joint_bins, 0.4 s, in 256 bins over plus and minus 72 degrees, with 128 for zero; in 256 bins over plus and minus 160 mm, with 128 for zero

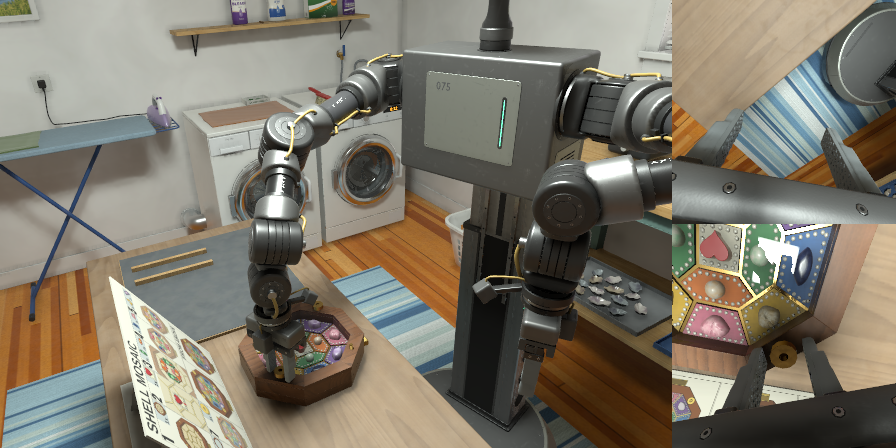R joints 84 -2 -122 51 -61 14 -40, 612 -86 75, 0 0 -100, -16 99 0, 38. L joints 104 49 -116 124 -70 -1 -86, 430 317 214, 1 -3 -100, -93 -36 0, 80. Torso joints 811. Base. Camera 1020 529 763, -61 -65 -46, -71 70 -5

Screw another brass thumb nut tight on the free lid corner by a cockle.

131 127 119 131 135 133 51 88 128 128 128 128 128 128 128 186 128 128 128 128
